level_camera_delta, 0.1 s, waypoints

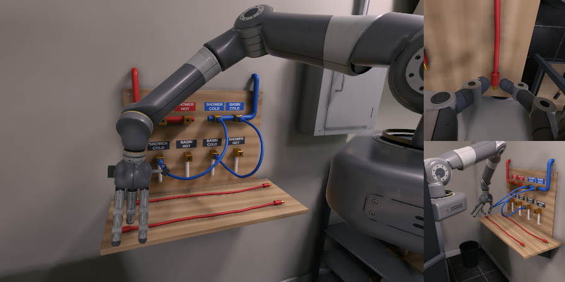R -233 374 553, -13 99 1, 32 5 -94, 15, tips 0 -20 176, 30 125 157, 0 18 178, -30 125 157. Camera 435, 1 25 97, 100 -3 0

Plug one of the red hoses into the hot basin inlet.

R505529501500502500499t500500500i500500500m500501500r500500500
